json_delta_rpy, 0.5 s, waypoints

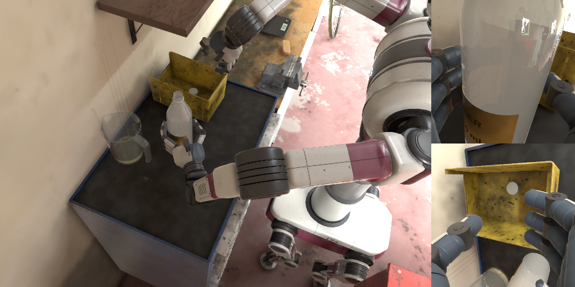R 608 9 234, 43 -29 -86, -89 0 -45, 42, tips 0 -30 145, 23 29 146, 0 29 147, -23 29 147. L 631 213 108, 64 -77 2, -77 -64 4, 73, tips 0 46 145, 23 -44 146, 0 -45 147, -23 -45 147. Camera 326 771 957, 17 -53 -83, -92 -38 5

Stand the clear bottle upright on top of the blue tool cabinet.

{"right": {"thumb": {"thumb_x": 0.0, "thumb_y": 0.1, "thumb_z": -0.7}, "index": {"index_x": 0.0, "index_y": 0.6, "index_z": 0.3}, "middle": {"middle_x": 0.0, "middle_y": 0.1, "middle_z": -0.2}, "ring": {"ring_x": 0.0, "ring_y": -0.1, "ring_z": 0.1}}, "left": {"position": {"x": 0.1, "y": 0.2, "z": 0.3}, "rotation": {"roll": 0.0, "pitch": 0.1, "yaw": 0.1}, "grip": 0.83, "thumb": {"thumb_x": 0.0, "thumb_y": 15.7, "thumb_z": 0.2}, "index": {"index_x": 0.0, "index_y": -17.0, "index_z": 0.0}, "middle": {"middle_x": 0.0, "middle_y": -16.0, "middle_z": 0.0}, "ring": {"ring_x": 0.0, "ring_y": -14.7, "ring_z": 0.2}}}
